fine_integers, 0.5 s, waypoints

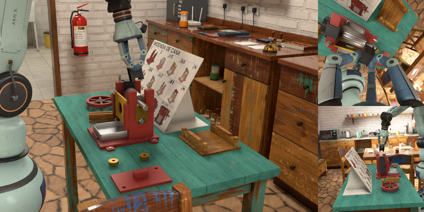R 369 106 257, 17 -25 -95, -2 -97 25, 14, tips 0 -32 145, 6 4 145, -4 4 145. Base. Camera -23 -994 540, 38 86 -34, 92 -39 2
36945,10559,25654,28785,-21,2509,1354,0,-3216,14501,557,395,14458,-357,395,14471,0,0,0

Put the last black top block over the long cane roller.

37528,8971,23850,28745,2,2571,3792,0,456,12493,-3242,-1865,10013,3407,-1902,9972,-6,3,0
